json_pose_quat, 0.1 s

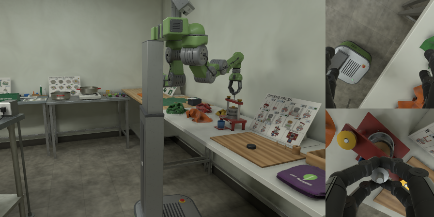R 543 184 266, 0 0 -100, 72 -69 0, 0, tips 19 -6 146, 18 6 146, -18 6 145, -18 -5 146. L 5 618 200, 0 0 -100, 81 59 0, 126, tips 18 74 147, 18 -74 147, -18 -74 147, -18 74 147. Base. Camera -349 -1427 530, 20 96 -22, 98 -21 1
{"right": {"position": [0.543, 0.184, 0.266], "rotation": [0.001, -0.920, -0.392, 0.001], "gripper": 0.000, "thumb": [0.019, -0.006, 0.146], "index": [0.018, 0.006, 0.146], "middle": [-0.018, 0.006, 0.145], "ring": [-0.018, -0.005, 0.146]}, "left": {"position": [0.005, 0.618, 0.200], "rotation": [0.001, -0.451, -0.892, 0.000], "gripper": 0.126, "thumb": [0.018, 0.074, 0.147], "index": [0.018, -0.074, 0.147], "middle": [-0.018, -0.074, 0.147], "ring": [-0.018, 0.074, 0.147]}, "base": [0.000, 0.000, 0.000]}

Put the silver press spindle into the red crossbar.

{"right": {"position": [0.542, 0.184, 0.261], "thumb": [0.018, 0.006, 0.140], "index": [0.018, -0.014, 0.136], "middle": [-0.018, -0.010, 0.136], "ring": [-0.018, 0.014, 0.136]}, "left": {"rotation": [0.000, -0.451, -0.892, 0.000]}}
